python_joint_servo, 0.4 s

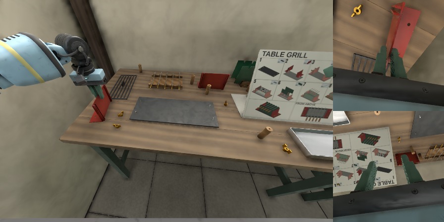R joints 150 76 -75 118 98 -103 43, 440 -384 313, 47 1 -88, -1 100 1, 50. L joints 128 40 -94 71 -86 93 -144, 626 314 94, 0 1 -100, -9 100 1, 10. Torso joints 345. Base. Head 0 47. Camera 215 0 425, 69 0 -73, 0 -100 0
right.servo_j([2.618, 1.320, -1.305, 2.053, 1.713, -1.804, 0.745])
right.gripper.move(0.050)
left.servo_j([2.240, 0.701, -1.639, 1.240, -1.493, 1.615, -2.512])
left.gripper.move(0.010)
torso.move(0.345)
base.move(0.000, 0.000, 0.000)
head.move(0.000, 0.813)

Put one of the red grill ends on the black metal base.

left.servo_j([2.250, 0.699, -1.635, 1.237, -1.490, 1.627, -2.513])
left.gripper.move(0.000)
head.move(-0.002, 0.811)
